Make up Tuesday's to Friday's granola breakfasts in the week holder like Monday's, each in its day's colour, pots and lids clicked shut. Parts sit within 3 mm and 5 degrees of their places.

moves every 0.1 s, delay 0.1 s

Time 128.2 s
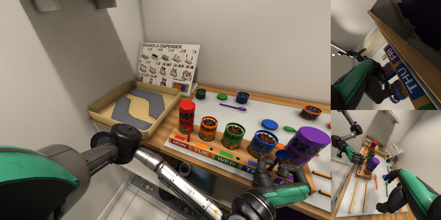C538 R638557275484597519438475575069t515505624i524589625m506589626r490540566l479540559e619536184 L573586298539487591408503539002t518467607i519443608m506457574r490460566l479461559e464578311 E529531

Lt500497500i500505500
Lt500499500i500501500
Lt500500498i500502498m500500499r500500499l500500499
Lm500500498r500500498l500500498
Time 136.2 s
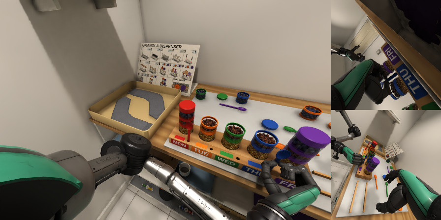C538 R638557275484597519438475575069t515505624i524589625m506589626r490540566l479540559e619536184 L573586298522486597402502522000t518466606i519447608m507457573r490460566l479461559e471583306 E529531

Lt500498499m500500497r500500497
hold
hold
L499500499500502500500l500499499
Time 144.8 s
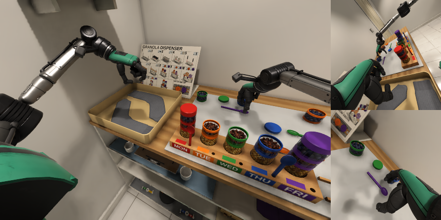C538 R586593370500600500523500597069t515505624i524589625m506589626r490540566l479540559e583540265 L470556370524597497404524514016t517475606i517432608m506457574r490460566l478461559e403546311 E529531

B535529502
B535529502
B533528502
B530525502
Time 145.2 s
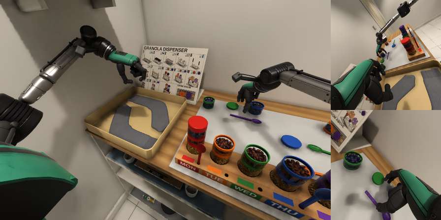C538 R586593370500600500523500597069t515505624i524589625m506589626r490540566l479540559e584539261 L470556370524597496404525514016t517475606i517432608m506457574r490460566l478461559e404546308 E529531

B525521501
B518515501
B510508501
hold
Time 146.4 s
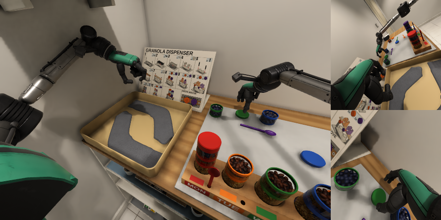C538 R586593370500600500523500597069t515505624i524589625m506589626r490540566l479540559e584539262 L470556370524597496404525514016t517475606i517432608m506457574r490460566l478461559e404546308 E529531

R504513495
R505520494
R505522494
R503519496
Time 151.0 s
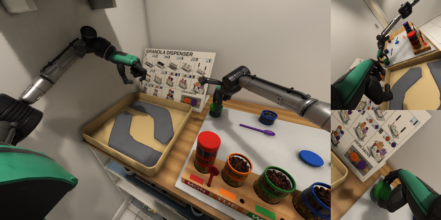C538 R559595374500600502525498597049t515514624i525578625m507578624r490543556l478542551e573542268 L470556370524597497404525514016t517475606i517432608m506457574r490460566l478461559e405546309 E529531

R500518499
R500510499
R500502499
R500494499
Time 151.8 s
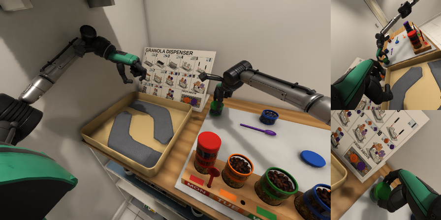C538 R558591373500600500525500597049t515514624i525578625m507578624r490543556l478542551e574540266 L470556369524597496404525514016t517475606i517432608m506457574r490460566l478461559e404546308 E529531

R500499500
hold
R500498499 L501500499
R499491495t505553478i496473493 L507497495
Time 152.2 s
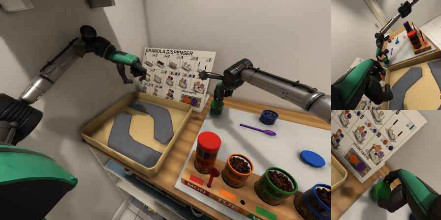C538 R558591373500600500525500597049t515514624i525578625m507578624r490543556l478542551e574540266 L470556370524597496404525514016t517475606i517432608m506457574r490460566l478461559e404546308 E529531

R499483489500499500500 L514495490500501500500
R499476475500494500500e533486485 L522494485500503500500
R498474461500488500500e546485475 L525497483500503500500
R497475452500483501500e549487469 L520502486500502500500
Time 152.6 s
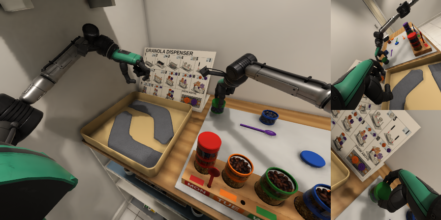C538 R558583366501600500519499598049t514514624i525578625m507578625r490543556l478542551e586535260 L476555365524597496404524516016t517475606i517432608m506457574r490460566l478461559e405546308 E529531

R496477450499481501500 L512507491
R496479449499480500500
R495480450499479500500 L500503500
R495481450499479501500
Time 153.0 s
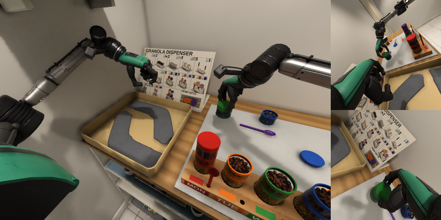C538 R556575349501600501497499600049t514514624i525578625m507578625r490543556l478542551e599533250 L480557362524597496405524517016t517475606i517432608m506457574r490460566l478461559e404547308 E529531

R496481449499479501500e526495466 L500500500500501500500
R496481449499479500500
R496480449499479500500
R496481449499479501500
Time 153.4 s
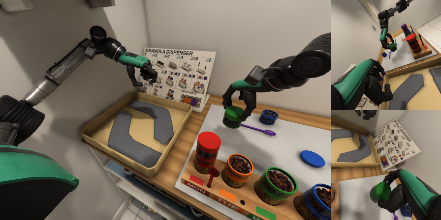C538 R554567325501600501465499594049t514514624i525578625m507578625r490543556l478542551e611531233 L480557362524597495405525518016t517475606i517432608m506457574r490460566l478461559e404547308 E529531

R496482449499479501500
R496483449499479500500
R496484450499480500500
R496487453499484501500e509499471
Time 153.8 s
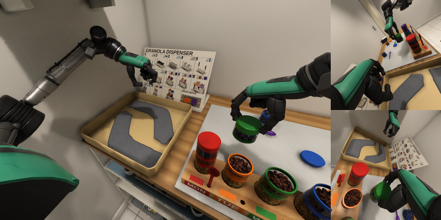C538 R552560305501600501440500580049t514514624i525578625m507578625r490543556l478542551e617532220 L480557362524597495405525518016t517475606i517432608m506457574r490460566l478461559e405547308 E529531

R496492459499489501500e507497473
R497498471499494500500e505499480
R498503482499497500500
R499503492
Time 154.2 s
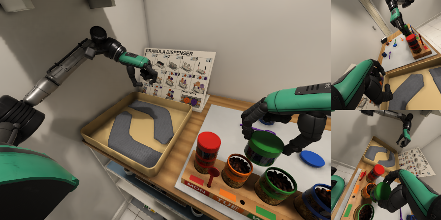C538 R550557291500600501430500571049t514514624i525578625m507578625r490543556l478542551e619532212 L480557362524597495405525518016t517475606i517432608m506457574r490460566l478461559e405547308 E529531

hold
hold
hold
Rt508553478 B500496500
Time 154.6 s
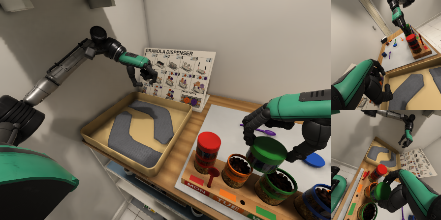C538 R550558289500600500429500570049t514514624i525578625m507578625r490543556l478542551e619532211 L480557362524597495405525518016t517475606i517432608m506457574r490460566l478461559e405547308 E529531

B500485498
B500472497
B500465496
B500469497
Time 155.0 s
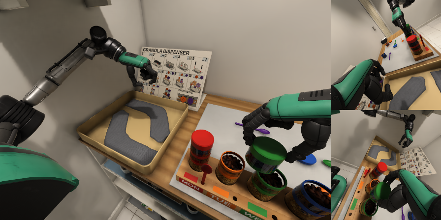C538 R550558289500600500429501570049t516514624i525578625m507578625r490543556l478542551e620532211 L480557362524597495405525518016t517475606i517432608m506457574r490460566l478461559e405547308 E529531

B500482498
hold
R491499504
hold
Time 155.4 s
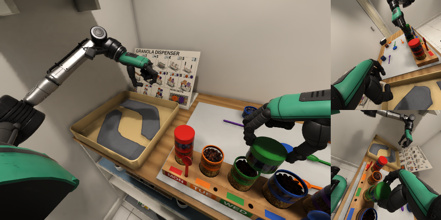C538 R550558289500600500429500570049t516514624i525578625m507578625r490543556l478542551e619532211 L480557362524597496405524518016t517475606i517432608m506457574r490460566l478461559e404547309 E529531

hold
hold
Rt505553478
hold
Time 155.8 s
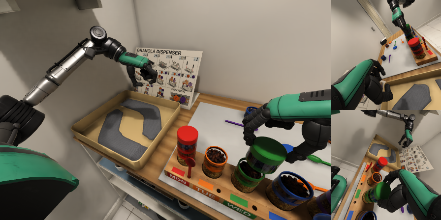C538 R550558289500600500429500570049t516514624i525578625m507578625r490543556l478542551e619532211 L480557362524597495405524518016t517475606i517432608m506457574r490460566l478461559e404547308 E529531

hold
hold
hold
R501507501501500501500
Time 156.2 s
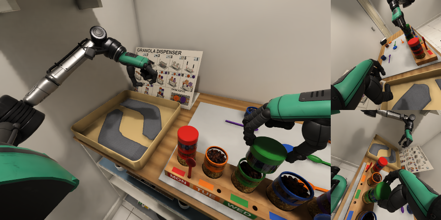C538 R550558289500600500429500570049t515514624i525578625m507578625r490543556l478542551e619532211 L480557362524597495405525518016t517475606i517432608m506457574r490460566l478461559e405547308 E529531

R500514503
R499519503501500501500
R499518502501500501500
R499516501
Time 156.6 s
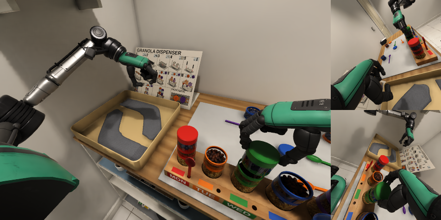C538 R550565290499600501429498570049t515514624i525578625m507578625r490543556l478542551e620535210 L480557362524597495405525518016t517475606i517432608m506457574r490460566l478461559e405547308 E529531

R500512500
R500510500
R500510500
R500512500
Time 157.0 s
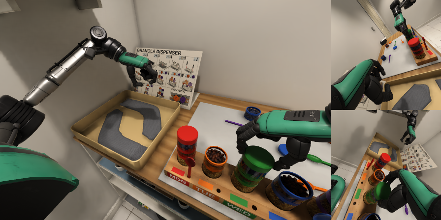C538 R550569290498600502429497570049t515514624i525578625m507578624r490543556l478542551e620537209 L480557362524597495405524518016t517475606i517432608m506457574r490460566l478461559e405547308 E529531

R500516500
R500515500
hold
R501507500
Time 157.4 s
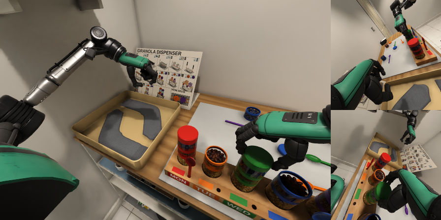C538 R550569291499600503429497570049t514514624i525578625m507578624r490543556l478542551e620538210 L480557363524597495405525518016t517475606i517432608m506457574r490460566l478461559e405547309 E529531

R501500500
R501495500
R500491499
R500491499
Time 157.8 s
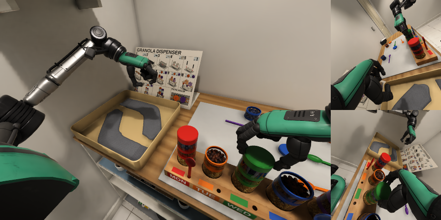C538 R550568290498600501429498570049t515514624i525578625m507578625r490543556l478542551e620537209 L480557362524597495405524518016t517475606i517432608m506457574r490460566l478461559e404547308 E529531

R499494499
hold
hold
hold
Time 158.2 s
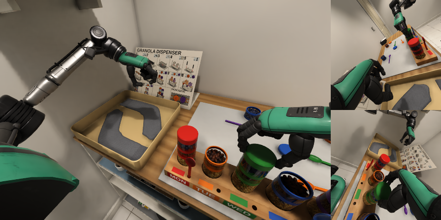C538 R550566290498600501429498570049t515514624i525578625m507578625r490543556l478542551e620537210 L480557362524597495405525518016t517475606i517432608m506457574r490460566l478461559e405547308 E529531

R500502500
R500505500
R500506500
R500505500e500499499
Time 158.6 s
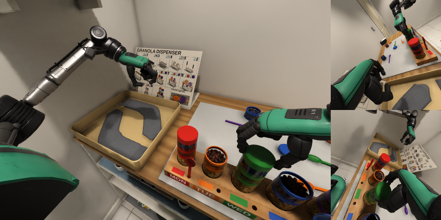C538 R550568290498600501429498570049t515514624i525578625m507578625r490543556l478542551e620537210 L480557362524597495405524518016t517475606i517432608m506457574r490460566l478461559e405547308 E529531

Re500497499
R500501499
hold
hold
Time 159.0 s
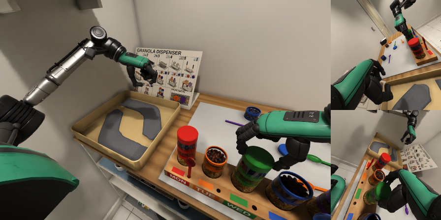C538 R550569290498600502429498570049t514514624i525578625m507578624r490543556l478542551e620537209 L480557362524597495405525518016t517475606i517432608m506457574r490460566l478461559e405547308 E529531

E498500
E482500
E454500
E419500
E387501
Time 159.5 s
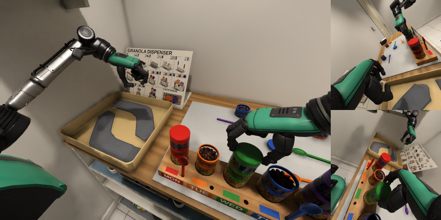C538 R544569294498600501423498563049t514514624i525578625m507578624r490543556l478542551e621536221 L468557360524597498403524509016t517475606i517432608m506457574r490460566l478461559e397547299 E523531

E367501
E363501
E375500
E402500
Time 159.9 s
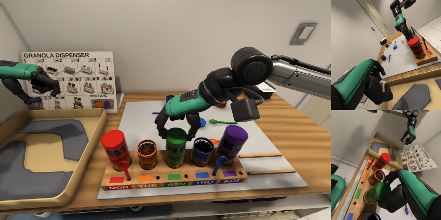C539 R504568307498600500401498516049t514514624i525578625m507578624r490543556l478542551e608536282 L406556326522597510412525459016t517475606i517432608m506457574r490460566l478461559e375547238 E493531

E439500
hold
hold
hold
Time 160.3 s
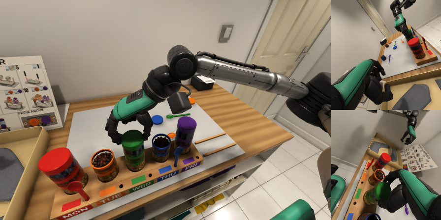C539 R483569305498600500401498489049t514514624i525578625m507578624r490543556l478542551e589536309 L383557297519597516426525437016t517475606i517432608m506457574r490460566l478461559e377547204 E477531

hold
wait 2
R500501500500501500500t504542487i497479496m499480494 L492497497500499500500
Rt501515498i499493499m500493499 L483494493500498500500
R500501500500502500500t500499500i500501500m500501500 L473493490500497500500
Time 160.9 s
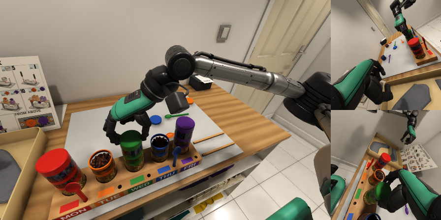C539 R482569305498600500401498489049t514514624i525578625m507578625r490543556l478542551e589536309 L380556296519597516427524436016t517475606i517432608m506457574r490460566l478461559e377547203 E477531

Rt500499500i500501500 L470496488500497500500
R500501500500502500500t500499500i500502500m500502500 L476502491500497500500
R500499500t501499500i500502500m500502500 L486507495
R501490500500501500500t501496499i500506500m500505500r500499501l500499501 L495506498
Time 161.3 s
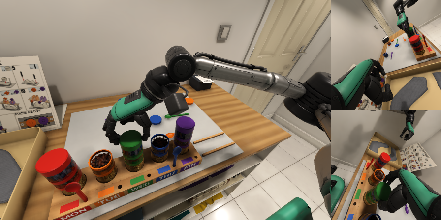C539 R482569305497600500400497491054t514510624i525580625m507580625r490543556l478542551e590536309 L371555292518597517429525434016t517475606i517432608m506457574r490460566l478461559e377546203 E477531

R502481503t501490499i499510500m500510500r500499502l500500503 L499502499
R509478516500502500500t501493500r500498506l500499503
R517481530500504500500t500497500i499504500m500505500r500499504l501498506
R525490542500509500500t500502500i500499500m500500501r500499507
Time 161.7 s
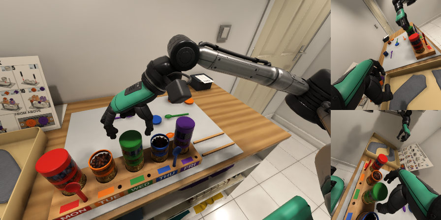C539 R485562309497600500400497494072t515502624i524590625m507590625r490541560l478541554e592534308 L369557292518597517430525433016t517475606i517432608m506457574r490460566l478461559e377546202 E477531

R528500547500514500500t500502500i500498500r500499505l500500503
R529507549500517499500l500500502
R529509549500519499500
R529510549500519499500r500500501e515500488
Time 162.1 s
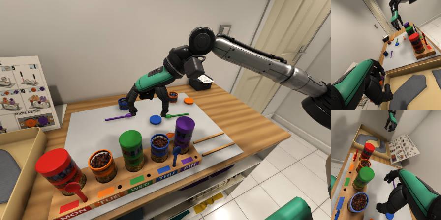C539 R496562328498600500401498513069t515505624i524588625m507589626r490540565l478540559e599536302 L369556292518597517430525433016t517475606i517432608m506457574r490460566l478461559e377546202 E477531

R529511549500519499500l501500501
R529511549500519500500
R529512549500520500500
R528512549500520499500
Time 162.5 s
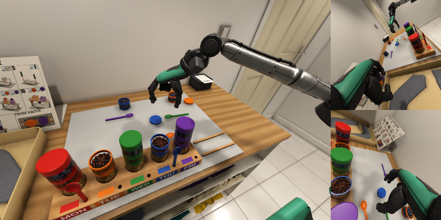C539 R507566346498600500407498537069t515505624i524588625m507589626r490540566l479539559e602536299 L369557292518597517430525433016t517475606i517432608m506457574r490460566l478461559e377546202 E477531

R528512549500520499500
R528512549501519499500
R528511549501519499500
R528512549500519499500e494499505
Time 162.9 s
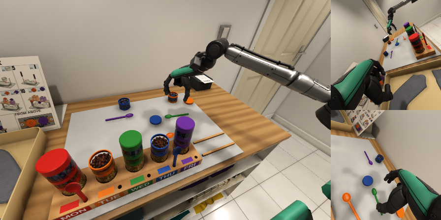C539 R519571366499600500421499561069t515505624i524588625m507589626r490540566l479539560e602538299 L369557292518597517430525433016t517475606i517432608m506457574r490460566l478461559e377546202 E477531

R528512549500520500500
R528513549501520500500
R527517547501519499500
R526521546501518499500
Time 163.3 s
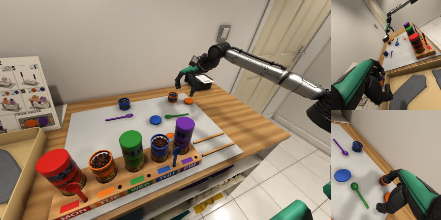C539 R531576386499600499441500581069t515505624i524588625m507589626r490540566l479539560e599538302 L369557292518597517430525433016t517475606i517432608m506457574r490460566l478461559e377546202 E477531

R524524543501516499500
R519527534501511499500
R513527524501507500500
R506523513
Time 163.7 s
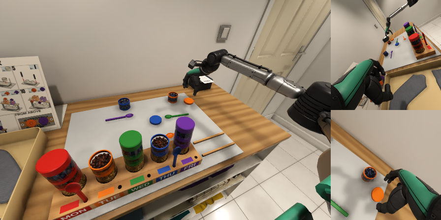C539 R542587404500600499460501592069t515505624i524588625m507589626r490540566l479539560e591542308 L369557292518597517430525433016t517475606i517432608m506457574r490460566l478461559e377546202 E477531

R502517506
R500509501
R500503500
hold
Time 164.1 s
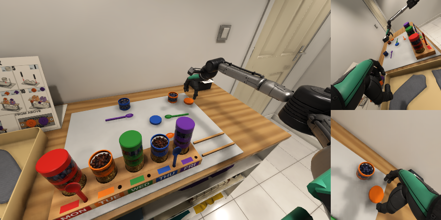C539 R543593406500600500462500593069t515505624i524588625m507589626r490540566l479539560e590544308 L369557292518597517430525433016t517475606i517432608m506457574r490460566l478461559e377546202 E477531

R500499500
R500500500
R500506499
R499512497
R499519497e501502500
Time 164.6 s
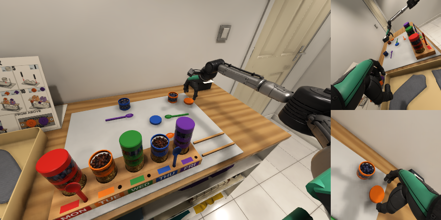C539 R543596406500600500462500593069t515505624i524588625m507589626r490540566l479539560e590544308 L369557292518597517430525433016t517475606i517432608m506457574r490460566l478461559e377546202 E477531

R499521498
R500518499
R500512499
R500506499
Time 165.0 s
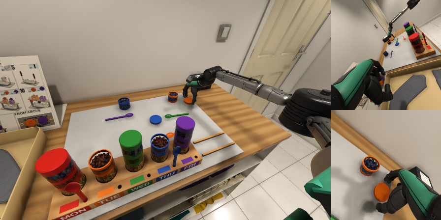C539 R543603405500600500462500592069t515505624i524588625m507589626r490540566l479539560e590545308 L369556292518597517430525433016t517475606i517432608m506457574r490460566l478461559e377546202 E477531

hold
R500500500
hold
Rt500505500i500496500m500497499
R500499500500501500500t500510500i500490500m500492499
Rt500514501i500487501m500488500
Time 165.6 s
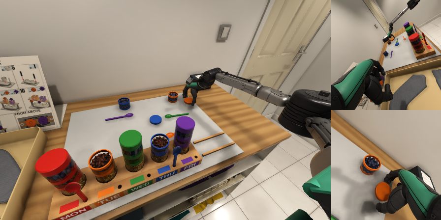C539 R543603405500600500462500592067t515505624i524587625m507588626r490540566l479539560e590546308 L369556292518597517430525433016t517475606i517432608m506457574r490460566l478461559e377546202 E477531

R500499500500502500500t500512500i500488500m500488500
Rt500499500i500501500
R500500499500502500500t501519497i499492498m499493498r500500498l500500499
R500499499t504541489i498483496m499485495r500500497l500500497
